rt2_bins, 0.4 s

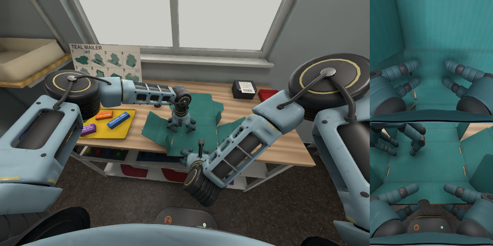R 360 -24 38, 72 0 -70, 1 -100 0, 39, tips 19 -28 112, 19 28 112, -19 27 111, -19 -27 111. L 504 61 -1, 0 0 -100, 1 -100 0, 39, tips 19 28 112, 19 -27 112, -19 -28 112, -19 28 112. Base. Head 6 50. Camera 125 7 520, 63 6 -77, 10 -100 0

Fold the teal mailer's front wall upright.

0 143 128 117 128 182 129 166 128 128 128 128 128 128 128 129 128 128 128 128 128 128 128 128 128 128 159 128 128 128 128 128 128 128 128 128 128 128 128 128 128 128 128 128
